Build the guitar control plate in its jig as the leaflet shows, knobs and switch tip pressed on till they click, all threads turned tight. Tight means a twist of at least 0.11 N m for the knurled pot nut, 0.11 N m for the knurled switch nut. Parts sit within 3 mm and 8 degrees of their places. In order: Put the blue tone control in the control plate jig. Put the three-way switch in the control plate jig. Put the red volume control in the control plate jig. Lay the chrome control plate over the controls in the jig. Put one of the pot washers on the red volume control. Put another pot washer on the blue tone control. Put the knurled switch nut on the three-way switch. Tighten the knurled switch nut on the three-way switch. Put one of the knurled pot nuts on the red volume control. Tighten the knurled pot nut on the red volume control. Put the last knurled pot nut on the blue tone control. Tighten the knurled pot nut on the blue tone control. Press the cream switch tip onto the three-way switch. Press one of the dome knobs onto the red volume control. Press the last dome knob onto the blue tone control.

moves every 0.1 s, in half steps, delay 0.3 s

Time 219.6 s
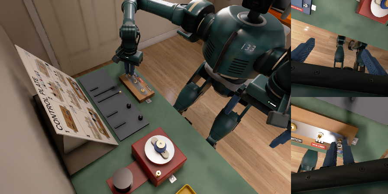C551 R488658409500600500407500538014e490603485 L569598305500600500432500574110e643556305

R500510500
hold
hold
R502502499499546498500e501494497
R501502497499592498500
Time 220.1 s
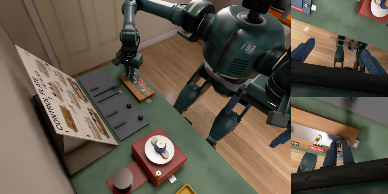C551 R488661409500600500407500538014e490604485 L569598305500600500432500574110e643556305

R501502497500612500500
R502502499500612500500
R502502499498614501500
R500502500497614499500
R499502498499614498500e501494502
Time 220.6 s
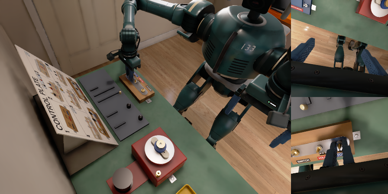C551 R488661409500600500447500585014e490604485 L569598305500600500432500574110e643556305

R499502498500612500500
R499502498500614500500
R500502500500614500500
R500502500498612501500
R500502500500612500500
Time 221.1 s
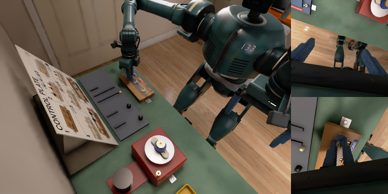C551 R488661409500600500547500588014e490603485 L569598305500600500432500574110e643556305

R500502500500612500500e500494496
R500502500500612500500
R500502500500614500500
R500502500500612500500
R500502500500612500500
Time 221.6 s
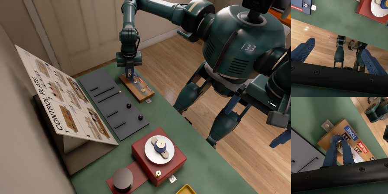C551 R488661409500600499600500505014e490604485 L569598305500600500432500574110e643556305

R500502500500608500500
R501502502500582500500
R501502502500554500500e501496497
R500502500502540499500
R500502500502538499500
